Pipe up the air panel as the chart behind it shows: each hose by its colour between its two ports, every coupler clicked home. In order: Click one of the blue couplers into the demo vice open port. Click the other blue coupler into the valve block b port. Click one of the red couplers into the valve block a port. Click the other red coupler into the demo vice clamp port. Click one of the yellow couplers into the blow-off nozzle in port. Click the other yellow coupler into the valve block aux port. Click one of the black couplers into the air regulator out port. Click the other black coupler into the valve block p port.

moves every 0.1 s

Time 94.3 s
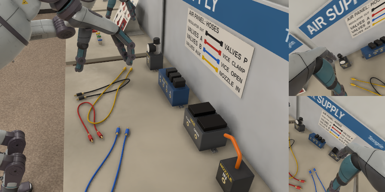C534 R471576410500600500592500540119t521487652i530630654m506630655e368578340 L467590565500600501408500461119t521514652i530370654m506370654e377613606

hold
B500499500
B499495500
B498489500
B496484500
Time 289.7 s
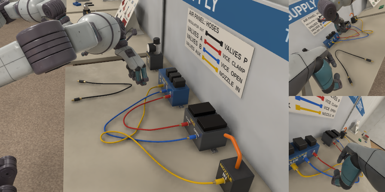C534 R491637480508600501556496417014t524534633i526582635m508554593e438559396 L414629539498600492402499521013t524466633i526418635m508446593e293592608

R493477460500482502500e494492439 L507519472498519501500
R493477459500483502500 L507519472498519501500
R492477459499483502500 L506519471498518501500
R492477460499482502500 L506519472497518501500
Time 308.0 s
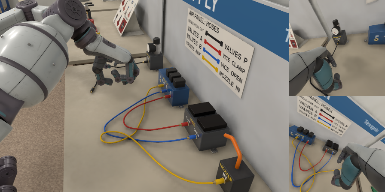C534 R479597412500600500600500509014t524534633i526582635m508554593e411582309 L452651546508598484438493422014t524466633i526418635m509446593e335590598

L485500484500518499500e484500507
L485500483500518499500
L485500483500518499500
L485500483500518499500
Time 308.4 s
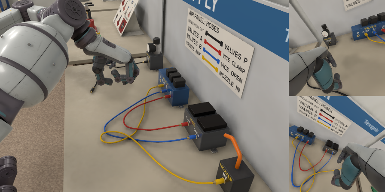C534 R479597411500600500600500509014t524534633i526582635m508554593e411582309 L447651540506599484421495439014t524466633i526418635m509446593e328591601

L485500484500518499500
L485500484500518499500e486500505
L485501484499517499500
L486503485499517499500
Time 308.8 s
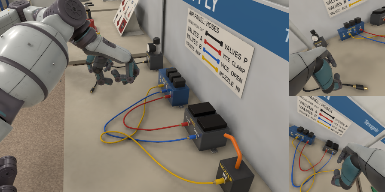C534 R479597412500600500600500509014t524534633i526582635m508554593e411582309 L439651531503599483406497466014t524466633i526418635m509446593e322592603

L488507487500518499500
L489510488499518499500
L490511488499518499500
L490511489499517499500e492507503
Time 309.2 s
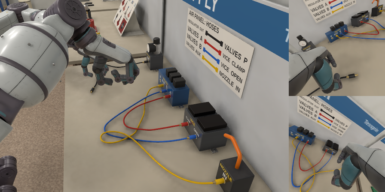C534 R479597412500600500600500509014t524534633i526582635m508554593e411582309 L434654525500599484400499493014t524466633i526418635m509446593e318595604

L491511490499515499500e494505502
L494508493499511499500e495504502
L497505496499507499500e497503501
L498502499
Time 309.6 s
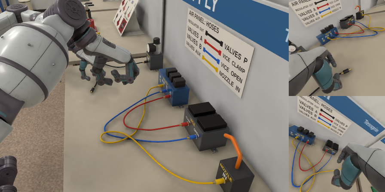C534 R479597412500600500600500509014t524534633i526582635m508554593e411583309 L431658522499599483401500510014t524466633i526418635m509446593e316597605

L499501500500501500500
hold
hold
hold
L500503496
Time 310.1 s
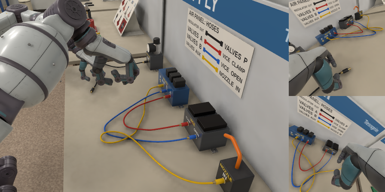C534 R479597411500600500600500509014t524534633i526582635m508554593e411583309 L431658522498599483401500511014t524466633i526418635m509446593e315597605

L499508491
L499513487500499501500
L499515485
L499515489
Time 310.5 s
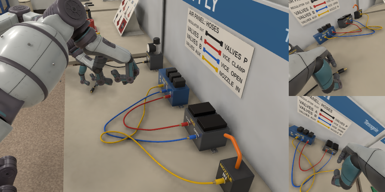C534 R479597412500600500600500509014t524534633i526582635m508554593e411583309 L431662518498599483401500510014t524466633i526418635m509446593e319599604

L499513495
L499509498
L499506498t500499500i500501500
L500504499t500496500i500505500e499499501
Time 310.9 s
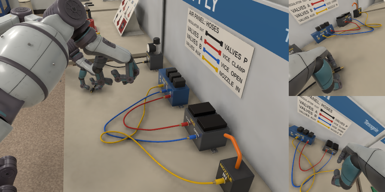C534 R479597412500600500600500509014t524534633i526582635m508554593e411583309 L430667515498599483401499510014t524466633i526418635m509446593e320601604

Le500498500
Li501505500
L500501500t500498500i501505500
L500501500i501505500
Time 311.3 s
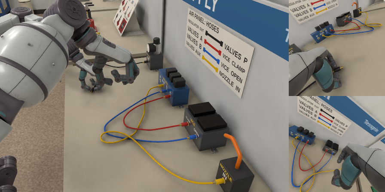C534 R479597411500600500600500509014t524534633i526582635m508554593e411582309 L431668515498599483401499510007t524462633i527424635m509446593e320601604

L500501500t500498500i500505500
L500501500t500497500i500505500
L500501500t500496500i500502500
Lt500498499i500502499
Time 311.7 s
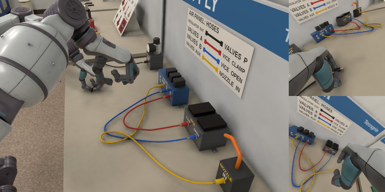C534 R479597411500600500600500509014t524534633i526582635m508554593e411582309 L431668515498599483401500510002t524460634i527429636m509446593e320601604

Lt501493496i502507496m500500497
Lt502487494i503513493m500501496
L500501500t502486493i503514492m500501496
Lt502485493i502515492m500500496
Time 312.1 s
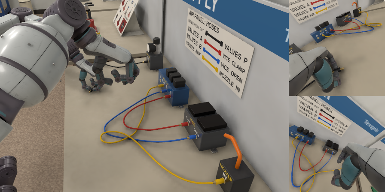C534 R479597412500600500600500509014t524534633i526582635m508554593e411582309 L430669515498599483401499510000t524458632i529430635m509446589e320601604

Lm500500496
Lt502485494m500500496
L500498500m500500496
L500495500
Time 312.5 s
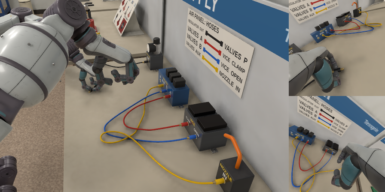C534 R479597412500600500600500509014t524534633i526582635m508554593e411582309 L430668515498599483401499510000t523458633i529430635m509446584e320601604

L501490500500499500500t503485493m500500496
L502486500500497500500
L505484500500492500500
L508485500500488501500t504485493m500499498e510489496
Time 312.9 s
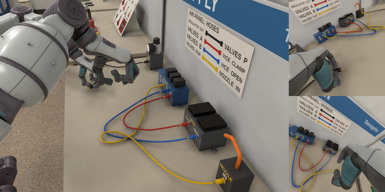C534 R479597412500600500600500509014t524534633i526582635m508554593e411582309 L432663515499599483400500504000t523458633i529430635m509446581e321599604

L511486499500485502500
L512487499500483502500
L512488500501482501500
L512488500501481501500
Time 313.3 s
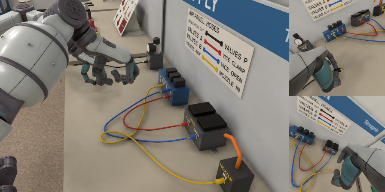C534 R479597411500600499600500509014t524534633i526582635m508554593e411582309 L437657515501598482402497479000t524458633i529430635m509445579e328595601

L512489499500481502500e523489489
L513491499500482502500e524490488
L516495499501482501500e525492487
Re499499498 L518498499501482501500e528494487
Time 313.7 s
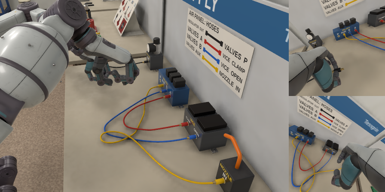C534 R479597411500600499600500509014t524534633i526582635m508554593e411582309 L441654515503598482410495456000t524458633i529430635m509445579e338592597

L518498499500482501500e526492485
Re501505500 L517503500500482502500
L520499500500482502500
L518502499500482502500e527496482
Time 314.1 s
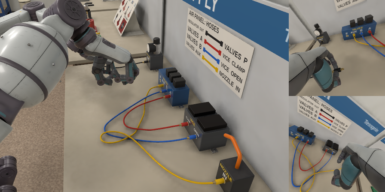C534 R479598411500600499600500509014t524534633i526582635m508554593e412583309 L451653515506598483428492431000t524458633i529430635m509445579e349591590

L519498499500482501500
L518500499500482501500
L518501499499482501500
L519500499499482501500
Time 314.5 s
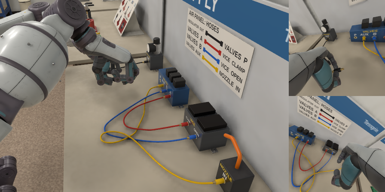C534 R479597411500600499600500509014t524534633i526582635m508554593e411582309 L459653515509598483450490414000t524458633i529430635m509445579e360590583

L519501499500482501500e523498480
L518501499500481501500t505485493m500499499e523498479
L518500499499481501500e522501479
L518500499499482501500e521502479
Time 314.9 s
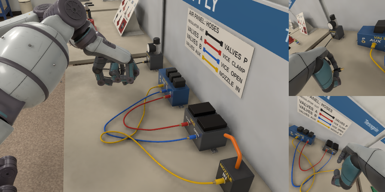C534 R479597411500600499600500509014t524534633i526582635m508554593e412583309 L467653515512598484476488404000t524458633i529430635m509444578e370590574

L518500499499482501500e520500478
L517504499499482501500
L517505499499482500500
L515508499499482500500
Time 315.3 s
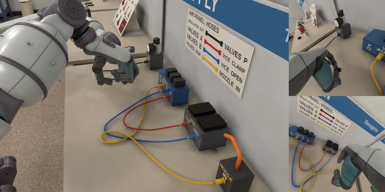C534 R479597411500600499600500509014t524534633i526582635m508554593e411582309 L475654515515598486503485401000t524458633i529430635m509444578e378592565

L516507500499482500500e516500479
L515507499499482500500e516492477
L514506499500483500500e515494477
L513506499500484500500e514502479
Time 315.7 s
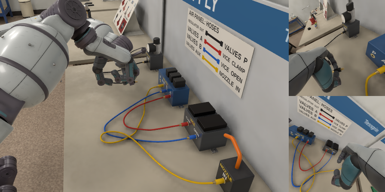C534 R479597411500600499600500509014t524534633i526582635m508554593e411583309 L482658515518598489530484406000t524458633i529430635m509444578e385591556

L511505500499487500500
L507505500499492500500
L504501500500496499500
hold
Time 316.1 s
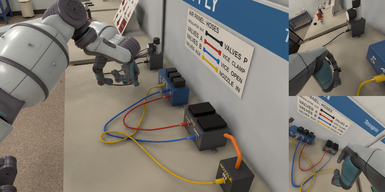C534 R479597412500600499600500509014t524534633i526582635m508554593e411583309 L485659515520598490542482411000t524458633i529430635m509444578e388593551

L500500500500499500500
hold
L500500500
hold
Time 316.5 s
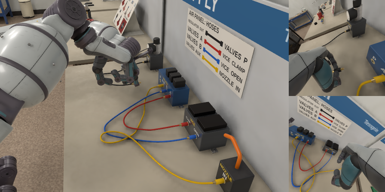C534 R479597412500600500600500509014t524534633i526582635m508554593e411583309 L485659515520597491543483411000t524458633i529430635m509444578e389594551

hold
hold
L507500501500499500500
L515500503500498501500
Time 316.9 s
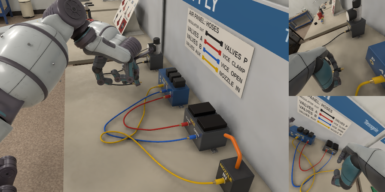C534 R479597412500600500600500509014t524534633i526582635m508554593e411583309 L487659516520597491544482412000t525458633i529430635m509444578e389594550

L526501505500497502500t505485493
L534502506500496502500
L535502506500496501500
L533501506500497500500e517504460
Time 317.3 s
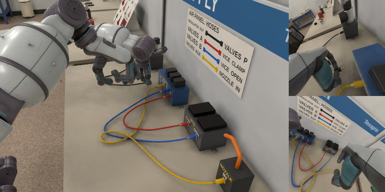C534 R479597411500600499600500509014t524534633i526582635m508554593e411583309 L499659518517598491549483414000t526458633i529430635m509444578e396596536

L525500505e512501468
L517499504
L509500503
hold
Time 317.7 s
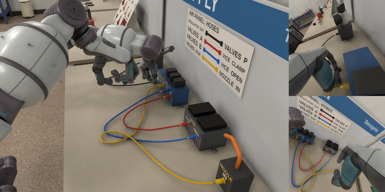C534 R479597411500600500600500509014t524534633i526582635m508554593e411583309 L507659520518598491550483415000t526458633i529430635m509444578e400597525

L501500500
hold
hold
hold
hold
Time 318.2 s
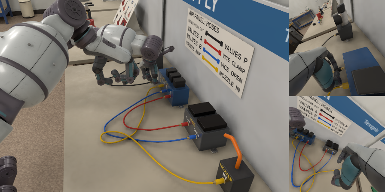C534 R479597411500600500600500509014t524534633i526582635m508554593e411583309 L508659520518598491549483415000t526458633i529430635m509444578e400597525

hold
hold
L502500500
L504500500
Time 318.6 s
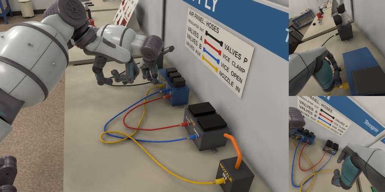C534 R479597412500600500600500509014t524534633i526582635m508554593e411583309 L508659520518598491549483415000t527458633i529430635m509444578e401597525

L506500499
L507500500
L507500502500503500500
L506500503500507500500
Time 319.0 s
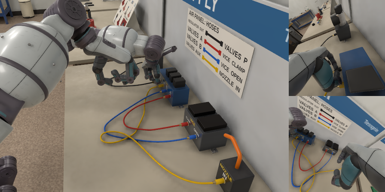C534 R479597411500600500600500509014t524534633i526582635m508554593e411583309 L511659520518598490548483414000t527458633i529430635m509444578e402598520

L504500504501508499500
L503500504501507499500
L503500503
hold
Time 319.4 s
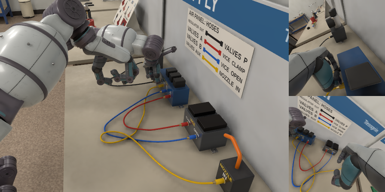C534 R479597412500600500600500509014t524534633i526582635m508554593e411583309 L512659522517598490539484409000t526458633i529430635m509444578e401598523

hold
hold
L503500502499503500500
L504500502499505500500t503489495i501511494
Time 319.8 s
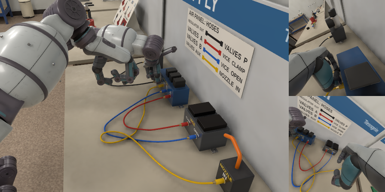C534 R479597411500600500600500509014t524534633i526582635m508554593e411583309 L512659522517598490539484409000t526457633i529430635m509444578e401598523

L502500501500504499500t501496499i500504498
L500500500t500501500i501500500
L496501498i500499500
L491502496t500501500
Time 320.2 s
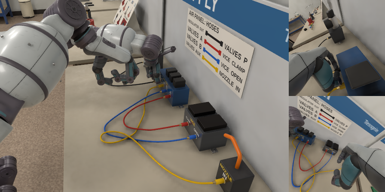C534 R479597412500600500600500509014t524534633i526582635m508554593e411583309 L512659522518598489534483407002t526459633i529429636m509444578e400597527

L489502496t500501500i500499500
L489502496t498497499i499503498m500502514e497496511
Lt499491497i500508496m500502512
Lt500486494i501513493m500500505
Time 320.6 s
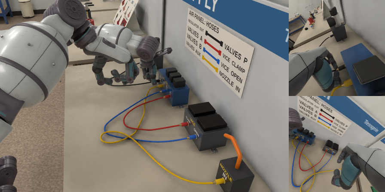C534 R479597412500600500600500509014t524534633i526582635m508554593e411583309 L508660520518598489534483408000t525456632i528431634m509446589e398596532

Lt501486494i502513493m500500496
L502500500t501488495i502511494m500500496
L503499501t501488494i501512494m500500496
L504498501t502487494i501513493m500500496
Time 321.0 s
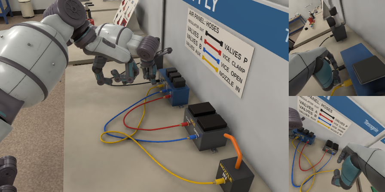C534 R479597412500600500600500509014t524534633i526582635m508554593e411583309 L508660520518598489534483408000t524453632i528432634m509446584e398596531

L505498501i502514493
L506499502t503487493m500500497
L508500503t503486493m500499497
L510501503t503486493i500514492
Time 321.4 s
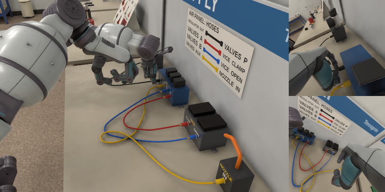C534 R478597412500600500600500509014t524534633i526582635m508554593e411583309 L509659521518598489534483408000t524453632i531432635m509445580e399596529

L510501502m500499499
L509501502
L508501502
Lt504490495i501512495
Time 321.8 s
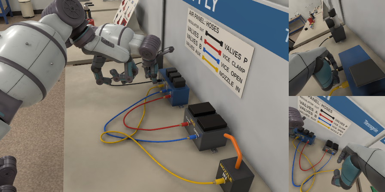C534 R478597411500600500600500509014t524534633i526582635m508554593e411583309 L510659521518598489534483408000t522452632i529432635m509445579e399597528

Lt503492496i500509496m500500501
Lt503495498i500507498m500500503
Lt503498499i501505498m500501504
L504502501i501505498m500501505
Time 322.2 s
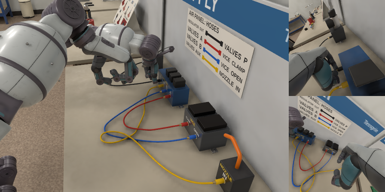C534 R478597411500600500600500509014t524534633i526582635m508554593e411583309 L510659521518598489534483408000t521452633i527431636m509445581e400597528

L502502500m500501505
L499502498
L497502498t502496499m500500502
L498502498
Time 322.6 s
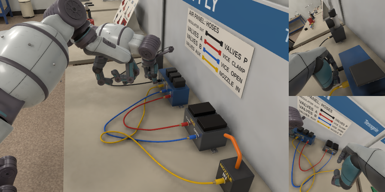C534 R479597412500600500600500509014t524534633i526582635m508554593e412583309 L510659521518598489534483408000t523453633i527432636m509446586e399596530

hold
hold
L500501499t501497499i501504498m500500501
L501501499t501501499i500500499m500500502
